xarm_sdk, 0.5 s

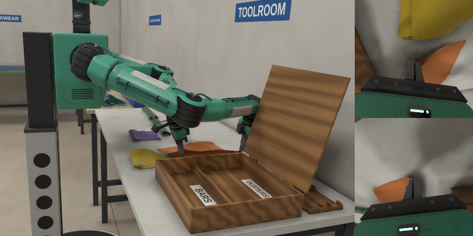R 712 -254 905, -4 24 -97, -3 -97 -24, 2. L 435 -242 904, 25 22 -94, 1 97 23, 2. Base. Camera 30 -1517 1378, 28 93 -24, 96 -28 4
right.set_servo_cartesian([712.1, -253.9, 904.9, -166.0, 2.5, -1.4])
right.set_gripper_position(14)
left.set_servo_cartesian([434.6, -241.9, 904.4, 166.3, 13.7, 175.9])
left.set_gripper_position(18)
base.move(0.0, 0.0, 0.0)

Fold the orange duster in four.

right.set_servo_cartesian([713.3, -256.2, 903.9, -166.1, 2.5, -1.6])
right.set_gripper_position(25)
left.set_servo_cartesian([435.1, -243.3, 903.9, 165.9, 13.7, 176.1])
left.set_gripper_position(0)
